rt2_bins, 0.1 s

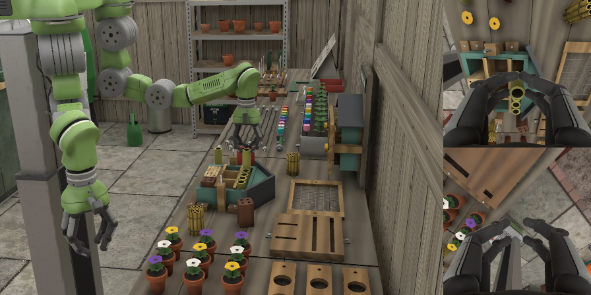R 293 -573 208, 1 1 -100, -71 -70 -1, 20, tips 19 -18 147, 18 18 147, -18 18 146, -18 -18 147. L 524 182 156, 1 -2 -100, 100 0 1, 0, tips 18 10 143, 18 -6 141, -18 -19 146, -18 21 146. Base. Camera 753 -1432 771, -18 92 -35, 98 18 -3

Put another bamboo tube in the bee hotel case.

0 128 128 128 128 128 128 214 128 128 128 128 128 128 128 128 128 128 128 128 128 127 120 128 128 128 255 128 128 128 128 128 128 128 128 128 128 128 128 128 128 128
